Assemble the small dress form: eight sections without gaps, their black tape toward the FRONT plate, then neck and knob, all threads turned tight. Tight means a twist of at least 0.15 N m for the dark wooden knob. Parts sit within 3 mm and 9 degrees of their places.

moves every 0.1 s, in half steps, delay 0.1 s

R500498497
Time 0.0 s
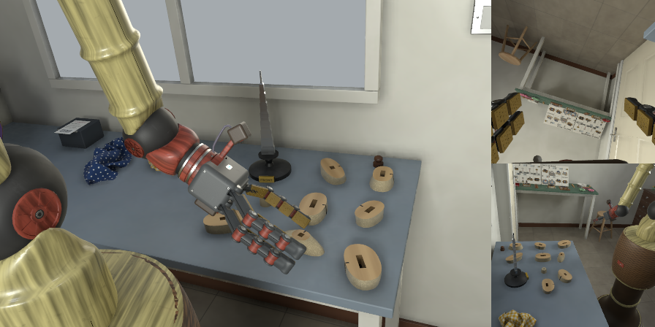C528 R510604380576555466521529593132e440468374

R500500500501506501500
R501504507504516507500
R503508514506526511500
R504510518509532514500
R503512517509536514500
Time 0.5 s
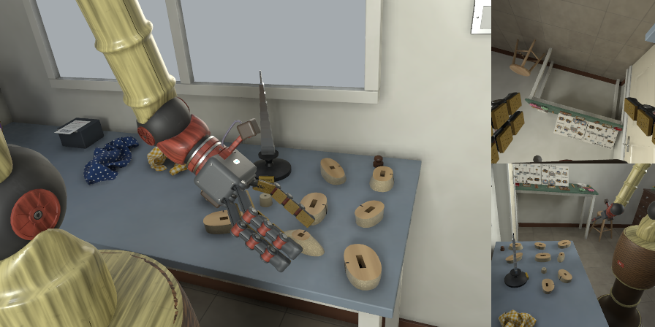C528 R511605382568560458531528591132e442467377

R504512516510536513500
R503512514511536514500
R503510517513534513500
R503510517513534513500
R502512518513534510500
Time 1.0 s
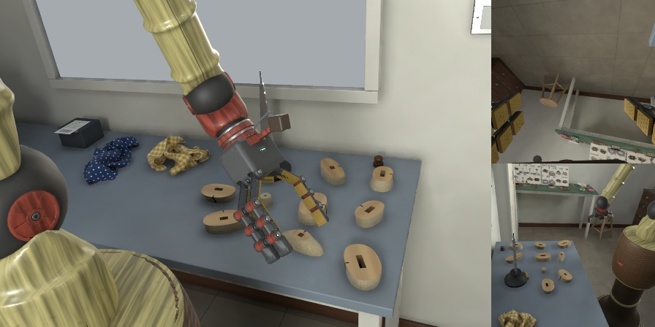C528 R512609387544572446556525579132e450467384

R502512518513536510500
R502510518516536510500
R503510517516534510500
R503510517516534507500
R502512518516534507500
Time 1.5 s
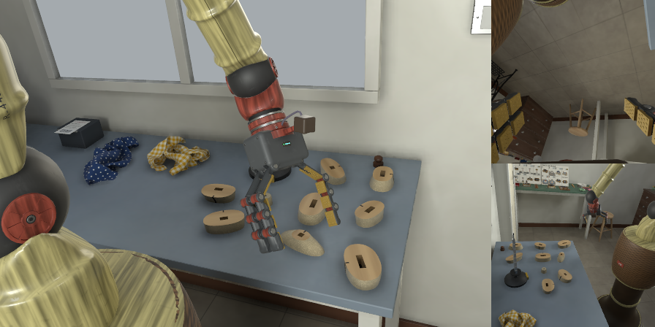C528 R512613392520582446576522561132e459469388

R502510521516534507500
R502510521517534505500
R502510518518536504500
R502510518518536504500
R502510518517534503500
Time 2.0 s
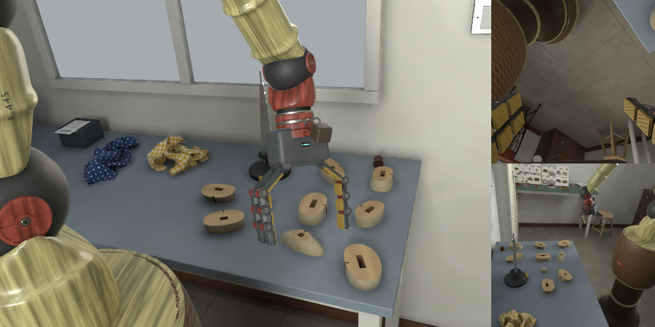C528 R513616397499589455591519536132e466471388

R502510521518534501500
R500512520518534501500
R502510521518534501500
R502510521518534498500
R503510520517536497500
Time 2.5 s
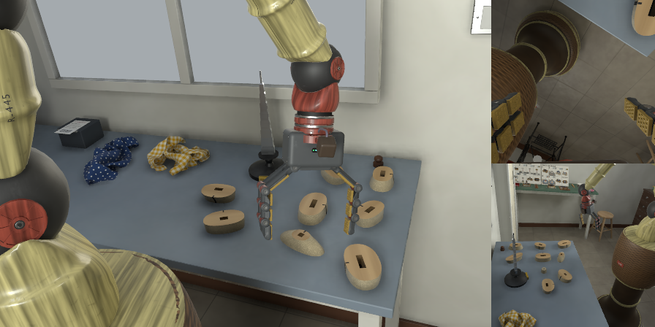C528 R514620404486595472598517509132e471472386

R502510518518536496500
R503510520518534496500
R502510521518534496500
R502510521517534494500
R504510521518534493500
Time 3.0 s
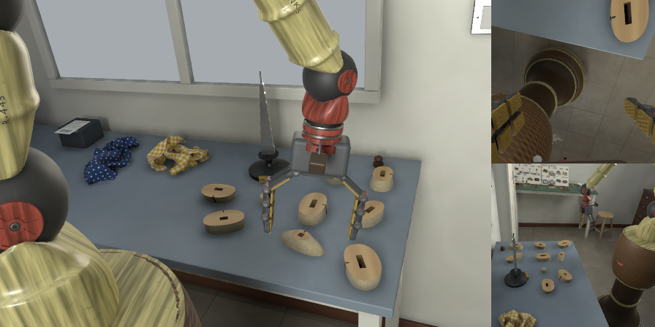C528 R515623409484598492597515480132e473472382

R504510521517534491500
R503510520515534490500
R503510520517534489500
R503510520517534489500
R504510521515534487500
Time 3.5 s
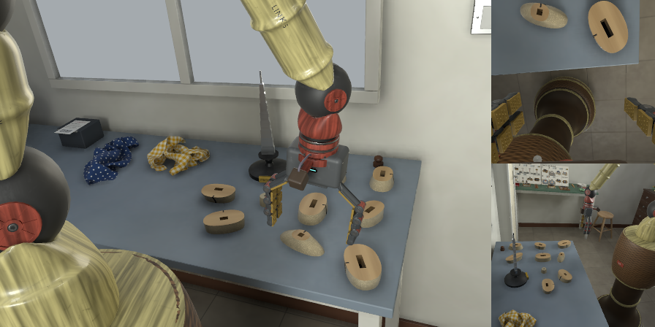C528 R517627415492599510587512453132e472472379

R504510521513534487500
R504510521511534486500
R506510520513534484500
R504510518513534484500
R504510518511534483500
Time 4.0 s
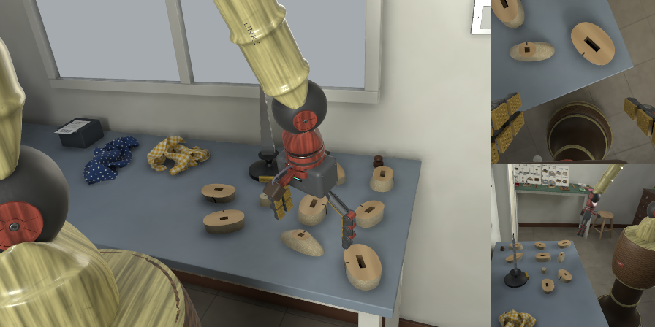C528 R519631421509597521569509429132e469473379

R504508521508532483500
R504510521508532483500
R504510521507534482500
R503510520505534480500
R503508520505532480500
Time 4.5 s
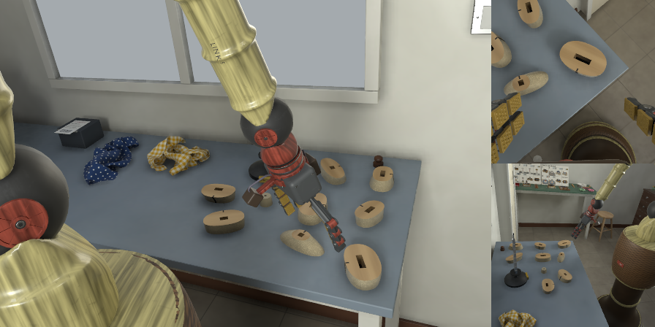C528 R521634427530593521545506411132e464477382

R504510521504532479500
R506508520503532480500
R506510520500534480500
R506510520500534480500
R506514520498532479500
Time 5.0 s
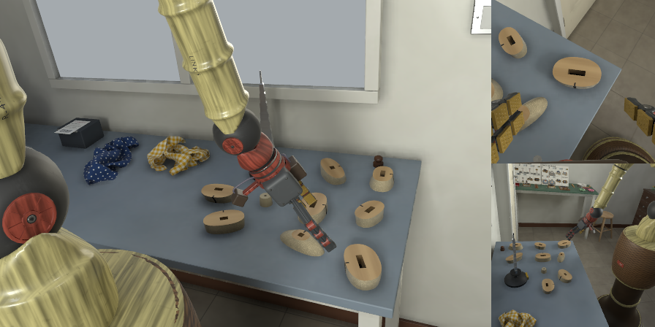C528 R523638432551585511516503401132e463481394

R509516517497530480500
R513518515497528483500
R514518511497522486500
R511518503498512490500
R507510499
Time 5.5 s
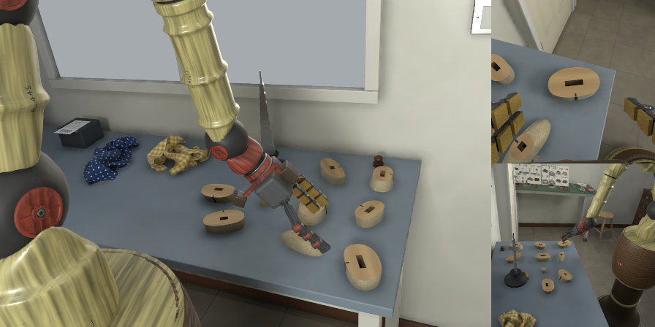C528 R526643437563577494492500400132e464490410

hold
R499496499500500500500
hold
hold
hold
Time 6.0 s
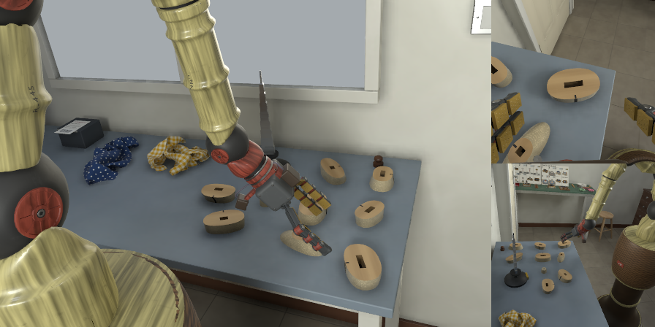C528 R527644437564577494491500400132e464493412

hold
R500496497
R499494496
hold
R497494497
hold
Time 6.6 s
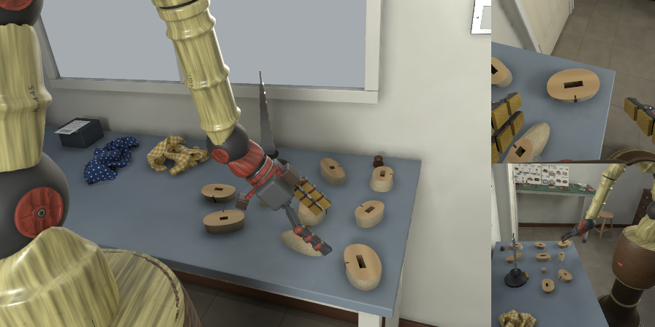C528 R527644436564577494491500400132e464492412

hold
R507514496500496500500
R518532493500492500500
R530548490500490500500
R538554490501490499500
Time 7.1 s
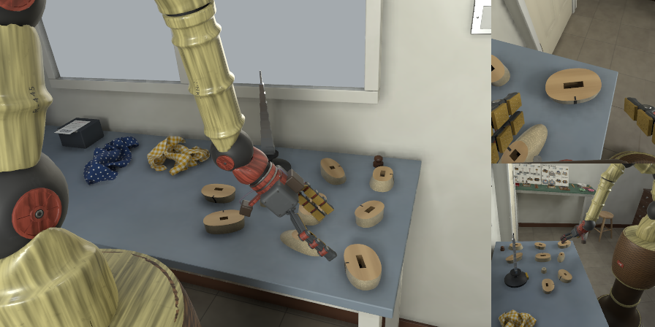C528 R529648436564577496494499400132e466495412

R541556492
R540552494501496501500
R540546497
R535542495501498499460
R528532497501500499500
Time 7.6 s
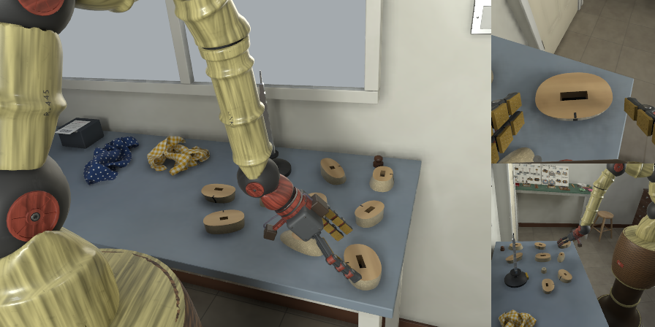C528 R540663435564577498498500400132e477508413

R518522498
R510510498
hold
hold
hold
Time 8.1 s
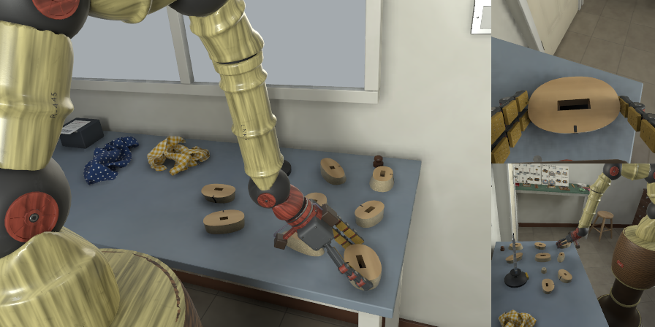C528 R544667435564577499498500400115e481514414

hold
R497484500e493492496
R497466503500498500500e487478490
R492442517500492503500
R485424533500486506500
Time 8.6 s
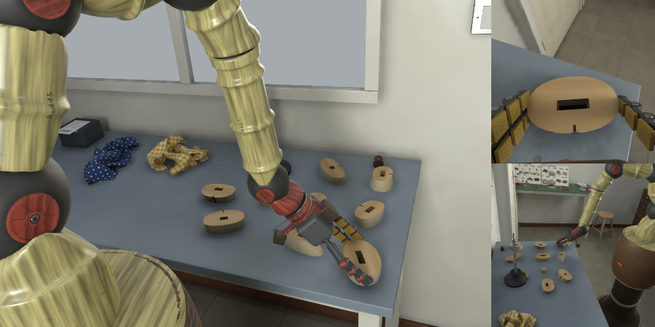C528 R544663435564577500500500400114e480512412

R477418553500478506500
R471418570500472508500
R467424582500468508500
R464426588500466508500
R464428588501466507500
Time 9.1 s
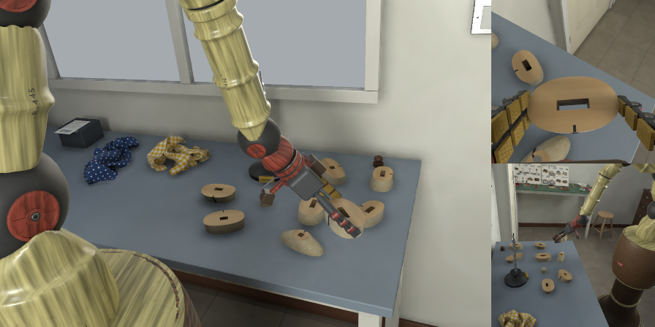C528 R537644452558581514522501403113e471494409

R464426588501466504500
R464426585504466501500
R463424587506468500500
R463426587506468500500
R464426591507468499500
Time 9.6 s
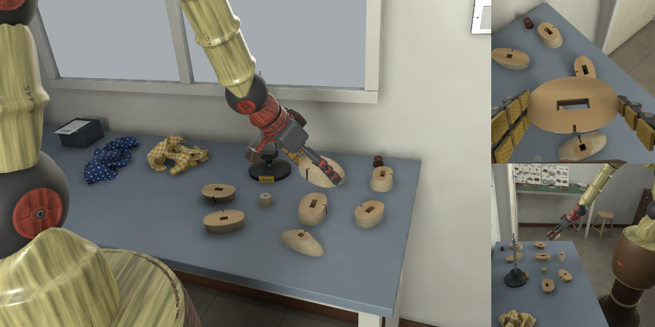C528 R527625474550581531550503413113e463482406

R464428591510470498500
R464428591511470497500
R463428590510470496500
R461428588508470497500
R461426588508470497500
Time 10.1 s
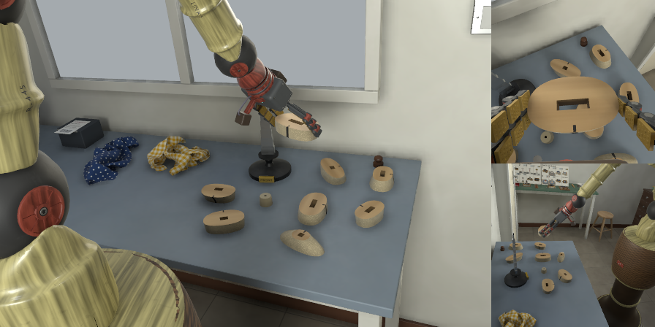C528 R518608497541577549571507430113e456476404

R463426587507470499500
R463424587507472499500
R464426588504472499500
R464434591503470497500
R464444594500472497500
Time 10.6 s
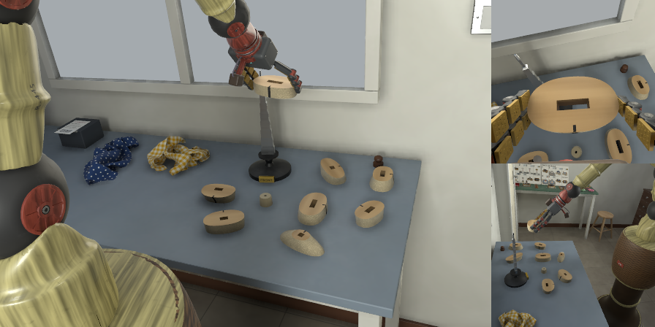C528 R508589520528574561587508451113e454471406

R467458599497472494500
R470472602496472493500
R477486595496476493500
R480492581496482493500
R485502555496488496500
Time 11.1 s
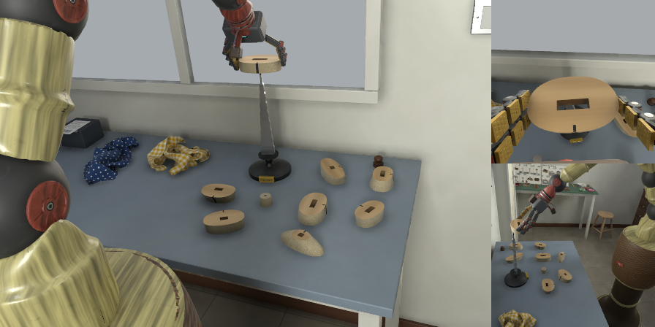C528 R501583545518576563596501472114e455473418

R489506534497492497500
R496502516
hold
hold
hold
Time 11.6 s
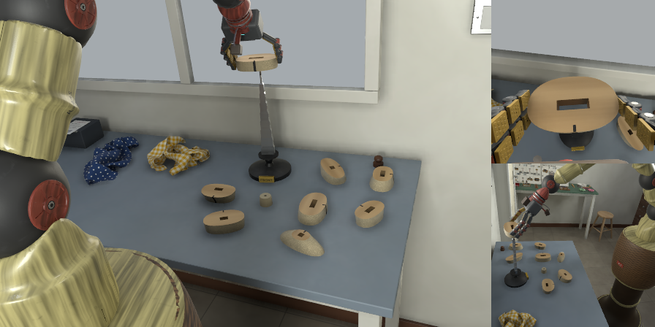C528 R499584552516577562597499476114e455478424

R507506496500498500500
R514516497
R511532497
R504540499
R499552496
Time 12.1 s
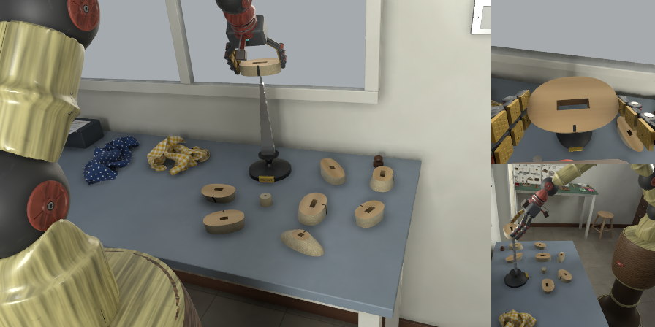C528 R501589552515577562597499477114e457480426

R499558496
R499564496
R500572497
R500578500
R499584499
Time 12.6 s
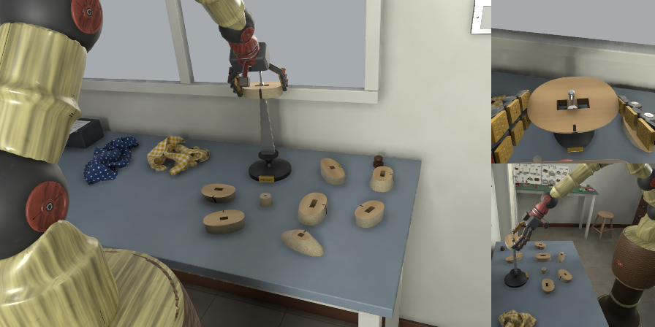C528 R501606551515577562597499477114e459487431

R500584497
R499584496
R499586496
R500586497
R500586497
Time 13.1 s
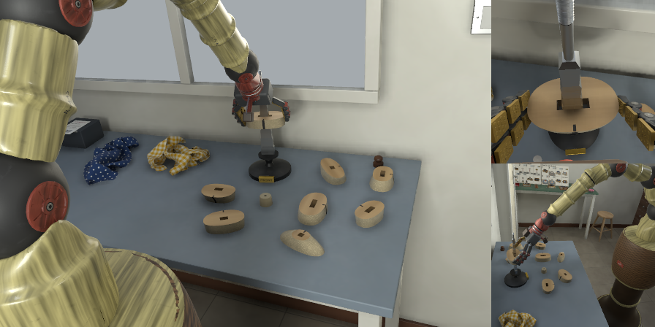C528 R501629552515577562597499477114e461505435

R500584497
R499574499
R499560499
R500540497
R500524497
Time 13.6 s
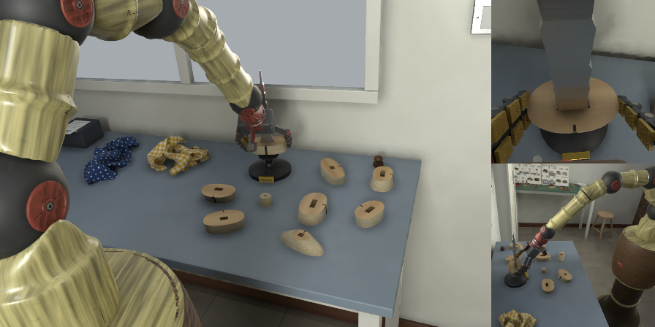C528 R501649552515577562597499477114e461525436

R500508497
hold
hold
hold
R499502496
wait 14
R499500496499500499518
R499498496
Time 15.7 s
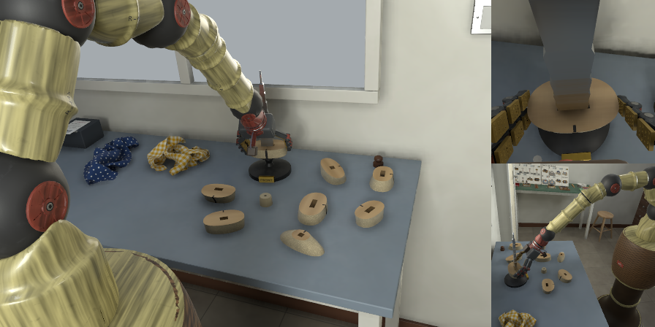C528 R501651552515576563597499477114e461529436

hold
R499496496500500500500
hold
hold
hold
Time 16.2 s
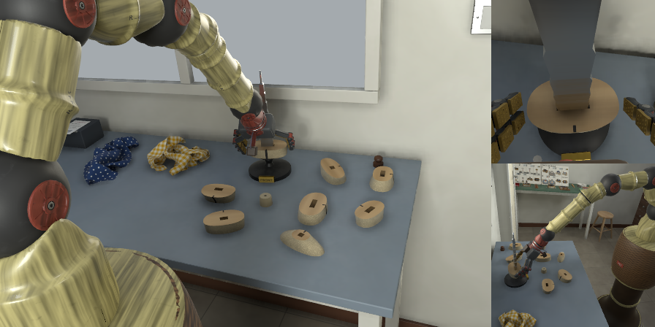C528 R501651552515577562597499477132e461528436

hold
R496488487
R493476473
R491462446500502500500
R489460422499504501467
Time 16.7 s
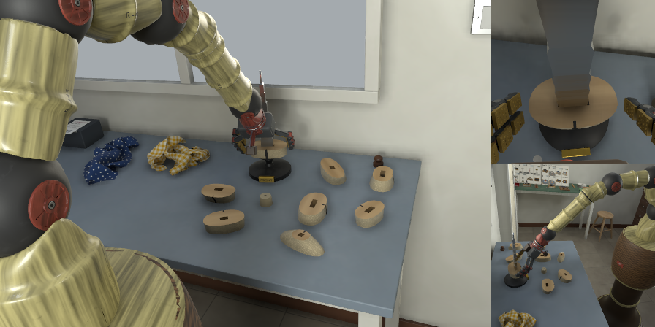C528 R501649550515577562597499477132e460526433

R489468403499504501500
R492480391499506501500
R493488384497506503500
R492486386497506503500
R492488386496506501500e479472430
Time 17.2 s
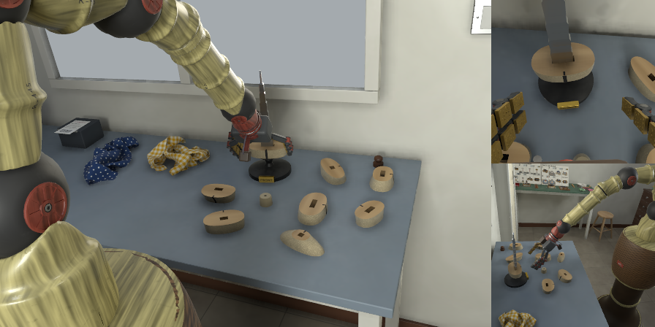C528 R499642525517577562596500473124e455518412

R492490386496506501500e481470434
R493494393496506501500
R493498398496506501500
R492504400497506503500
R473556365490506507500
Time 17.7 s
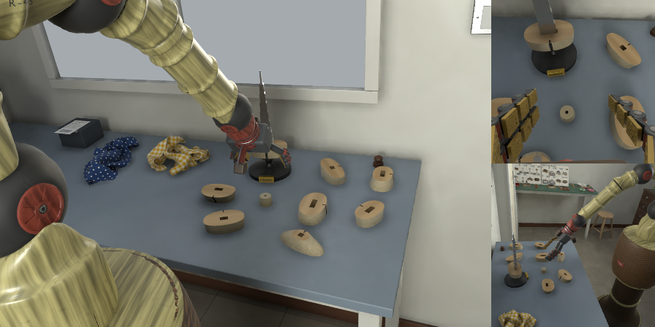C528 R499634502521576562595500469099e448510392

R498498402500506500500
R473558359489506506500
R498508402500506500500
R485538393493506504500
R498516428
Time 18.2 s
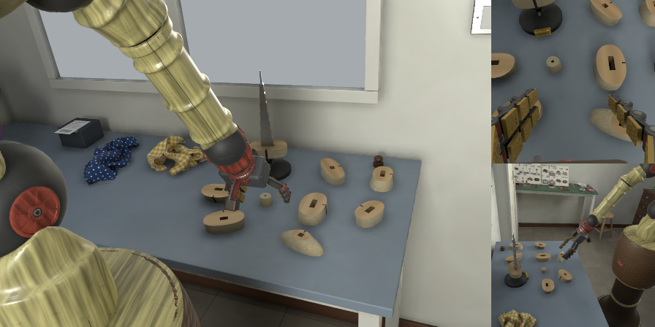C528 R495644471521579557593501464099e448503383

R495516445499504501500
R497508466
R498502484
hold
hold
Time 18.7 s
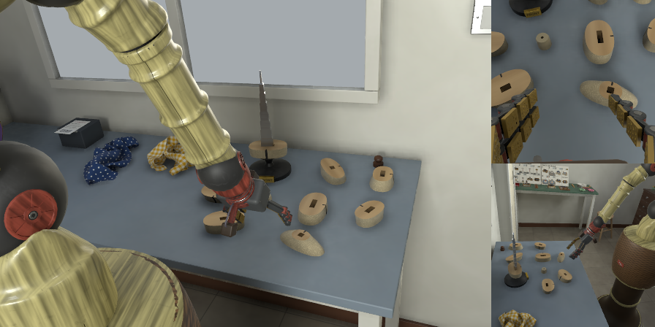C528 R495647459522579557592502461099e448502380

hold
B502498500
B509492500
B518484500
R504500501499500501500 B528476500
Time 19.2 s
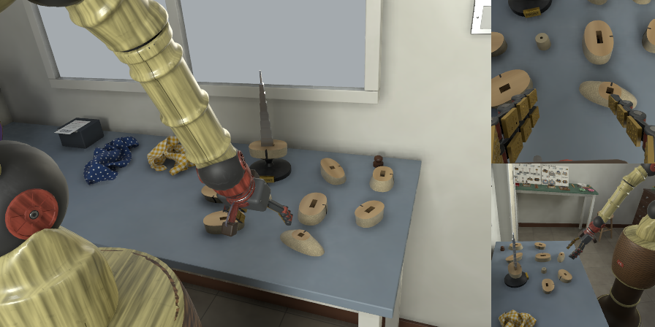C528 R496647459522579557592502461099e450502381

B535470499
B538467499
B537468500
B533471500
B526477499
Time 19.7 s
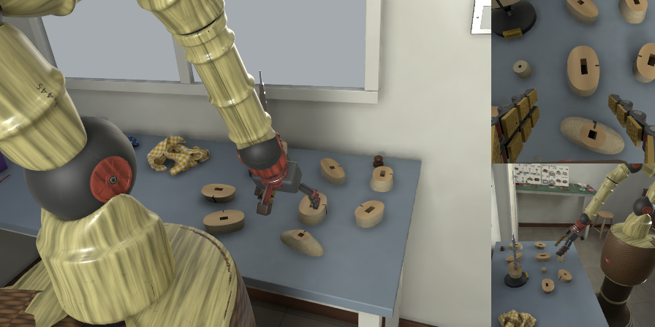C528 R515648475522580556592502461099e467502396

B516486499
hold
hold
hold
hold
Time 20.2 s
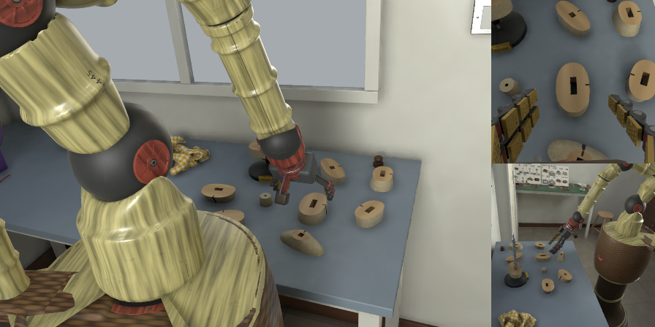C528 R522647480522580556592502461099e474501401

hold
R501490501494500503500
R501478499487500504500
R503474500485500507500
R501482501485500507500
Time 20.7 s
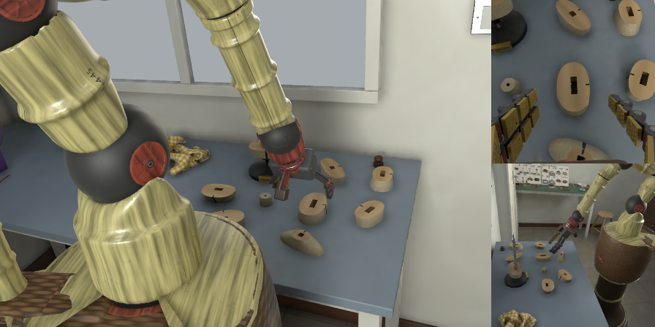C528 R522646480521582553592502461099e476498404

R503496506489500506500
R504508507492500503500
R504514507
R503510506500500500500
hold
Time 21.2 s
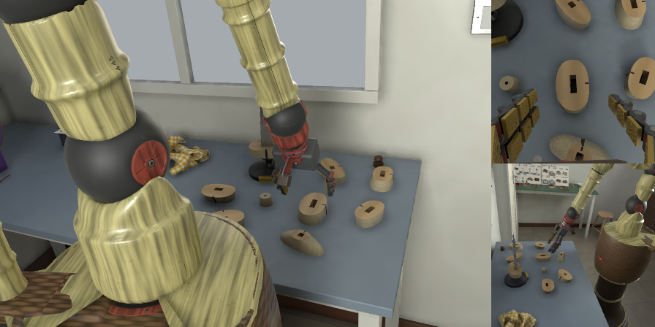C528 R523646482517588545592502461099e482493412

R500498500
hold
R499498499
R499500499
R500514506
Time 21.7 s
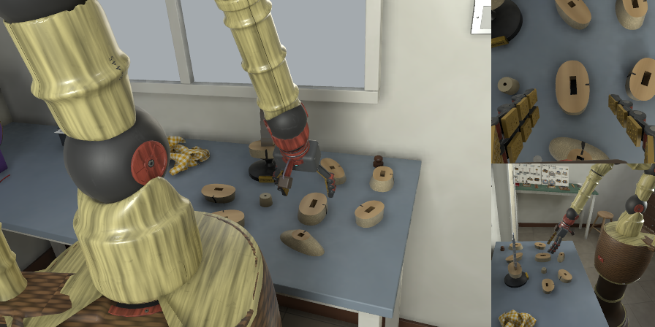C528 R523647483517588545592502461099e482494413

R502530516
R506544523
R506550525
R509550525
R509544523501500499460
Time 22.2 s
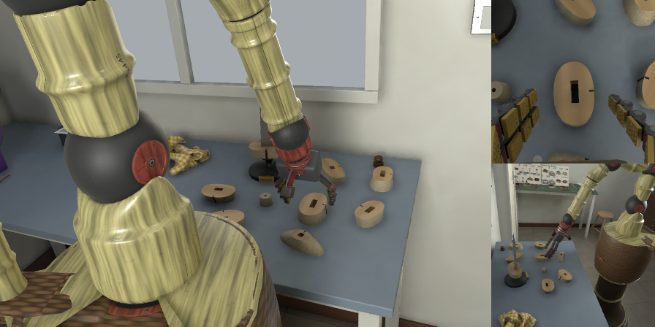C528 R524657488517588545592502461099e484503417

R506534517501500499460
R503524511500500500460
R503512506
R501502501501500499460
R499496499501500499460
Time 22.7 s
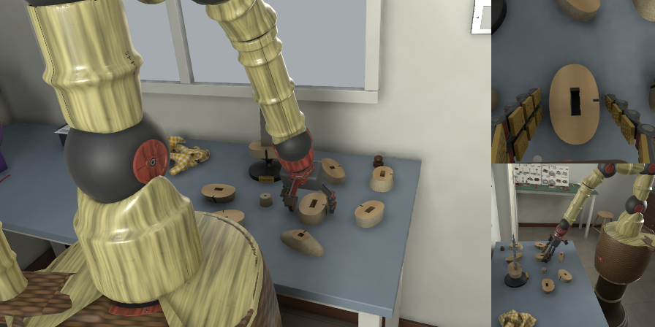C528 R526665492517588545592502461085e486512421

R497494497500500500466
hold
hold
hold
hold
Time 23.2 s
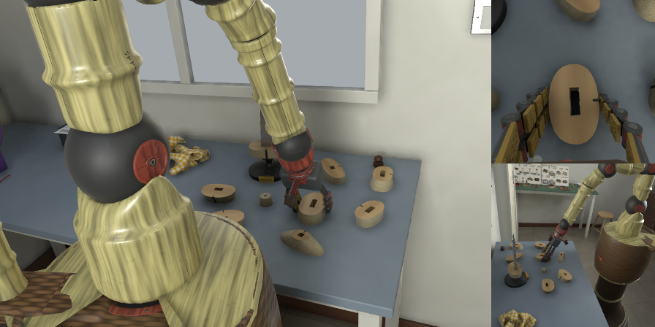C528 R526665492517588545592502461069e486512421

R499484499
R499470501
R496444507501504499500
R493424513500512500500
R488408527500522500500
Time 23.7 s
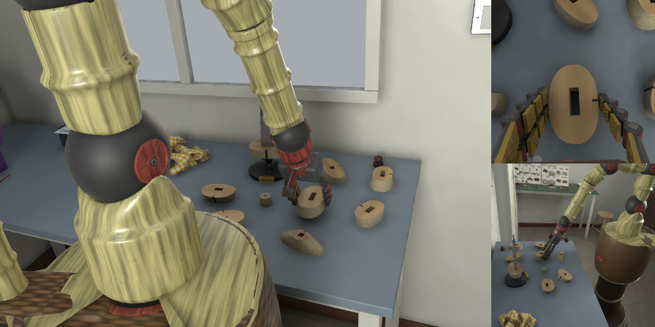C528 R526657493519587545591502459070e484508419

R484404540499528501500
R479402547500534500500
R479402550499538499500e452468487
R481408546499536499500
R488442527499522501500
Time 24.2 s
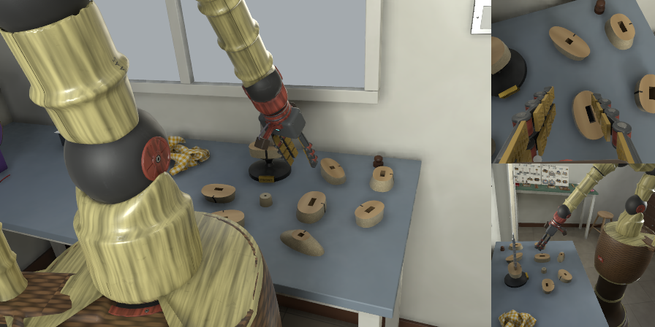C528 R521633503531587538576501435049e473495415

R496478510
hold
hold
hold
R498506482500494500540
